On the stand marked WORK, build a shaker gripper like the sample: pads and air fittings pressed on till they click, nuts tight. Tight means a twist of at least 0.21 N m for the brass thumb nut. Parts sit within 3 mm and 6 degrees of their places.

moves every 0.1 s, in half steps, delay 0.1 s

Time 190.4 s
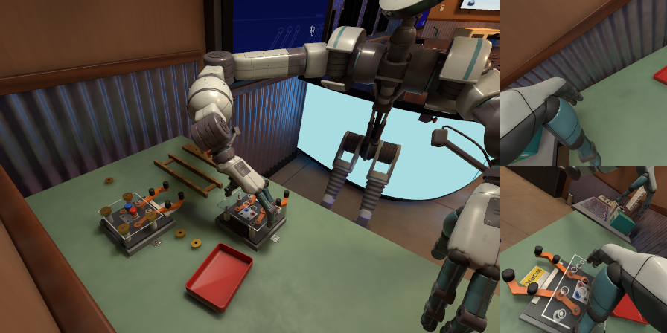C534 R504631388504600503576499435119t521472644i530642646m506643647e472561511 L578591305500600500555500584119t521514652i530370654m506370654e692589351

R500512500
R500514500
R500510500t499508502m500491502
R500506500
R500504500
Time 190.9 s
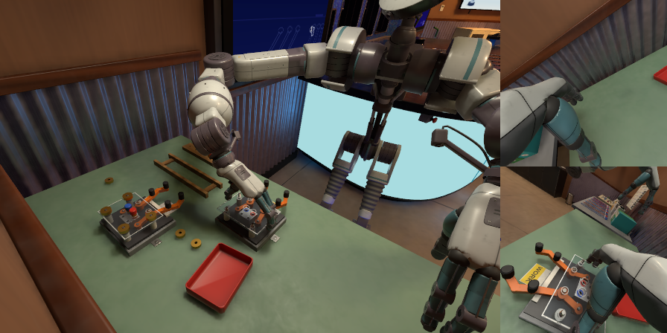C534 R504634388504600503576499436119t521472644i530643646m506643647e472562511 L578591305500600500555500584119t521514652i530370654m506370654e692589351

R500504500e500496500
Re500496500
hold
hold
Rt498504501i500491503m500495501
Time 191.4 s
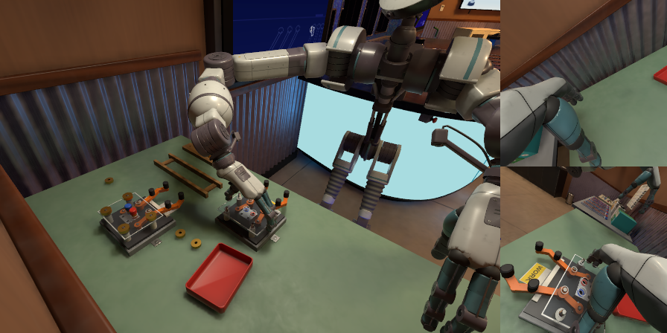C534 R504635388504600503576499435119t522472644i530643646m506643647e472562510 L578591305500600500555500584119t521514652i530370654m506370654e692589351

Rt500500501i500499500m500499500
R500498500t500499500i500501500m500501500
R500494500t501499499i499500500m500500499
R500480500t502499498i500500499m500501499
R500462500t500498499i500500499m500501499
R500454500t498494497i500505496m500505496
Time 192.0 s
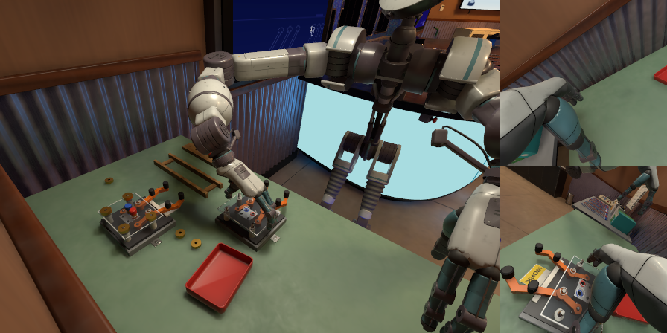C534 R504630388504600503576499435119t524470642i530645644m506645645e472561511 L578591305500600500555500584119t521514652i530370654m506370654e692589351

R500458500t498492494i500509493m500508493e498478501
R500476500t499491491i500510491m500510491
R500492500t500494492i500508492m500508492
Rt500497496
hold
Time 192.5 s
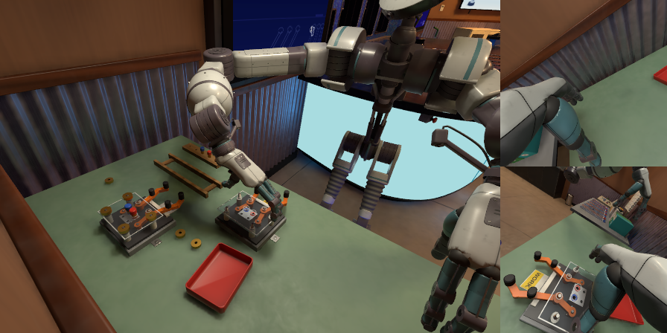C534 R504624388504600503576499435119t522459633i530656634m506656635e472558511 L578591305500600500555500584119t521514652i530370654m506370654e692589351

hold
Rt500502503i499497504m499491504
Rt503510509i496488511m499454507
Rt500519515i493481515m501415487
Rt499522515i493480513m503416463
Rt501517510i496483509m502449458
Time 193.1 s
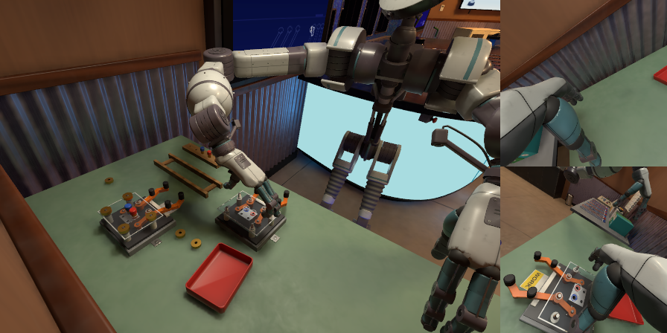C534 R504625388504600503576499435119t523472645i524643646m506588632e472558511 L578591305500600500555500584119t521514652i530370654m506370654e692589351

Rt502510505
Rt499504501m501496491
Rm501498494
Rt498501500
hold
